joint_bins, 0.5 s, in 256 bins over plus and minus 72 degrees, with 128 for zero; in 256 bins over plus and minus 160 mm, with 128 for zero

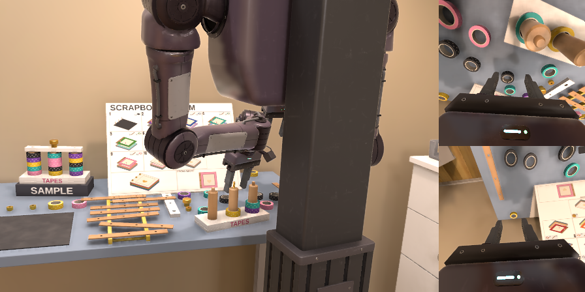R joints -5 2 5 121 -9 -92 15, 485 -260 203, 42 -7 -91, 17 99 0, 42. L joints 17 -2 -70 84 50 -90 37, 391 -79 66, 24 8 -97, -31 95 0, 57. Torso joints 830. Base. Camera -691 471 472, 89 -40 -23, -41 -91 4

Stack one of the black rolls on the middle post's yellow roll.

128 128 128 128 128 128 128 97 128 120 145 115 118 136 122 132 128 128 128 128
